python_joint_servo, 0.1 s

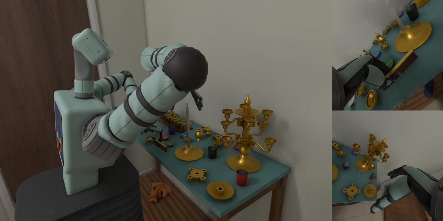R joints -35 139 87 130 144 -124 155, 360 -196 334, 0 0 -100, 82 -57 0, 81, tips 13 -10 103, 18 89 104, 3 90 105. L joints 99 54 -109 139 62 -93 150, 397 120 44, 0 0 -100, -100 -2 0, 4, tips 13 -30 104, 18 -47 105, 4 -47 105. Torso joints 207. Base. Camera -63 -774 580, 48 81 -33, 85 -53 -6
right.servo_j([-0.613, 2.424, 1.523, 2.262, 2.519, -2.169, 2.708])
right.gripper.move(0.081)
right.move_thumb(0.013, -0.010, 0.103)
right.move_index(0.018, 0.089, 0.104)
right.move_middle(0.003, 0.090, 0.105)
left.servo_j([1.728, 0.935, -1.909, 2.418, 1.078, -1.626, 2.626])
left.gripper.move(0.004)
left.move_thumb(0.013, -0.030, 0.104)
left.move_index(0.018, -0.047, 0.105)
left.move_middle(0.004, -0.047, 0.105)
torso.move(0.207)
base.move(0.000, 0.000, 0.000)

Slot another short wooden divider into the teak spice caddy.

right.servo_j([-0.609, 2.425, 1.523, 2.260, 2.524, -2.172, 2.709])
left.servo_j([1.784, 1.070, -1.939, 2.488, 1.114, -1.640, 2.662])
left.gripper.move(0.000)
left.move_thumb(0.015, -0.042, 0.099)
left.move_index(0.017, -0.038, 0.101)
left.move_middle(0.004, -0.041, 0.103)
torso.move(0.206)
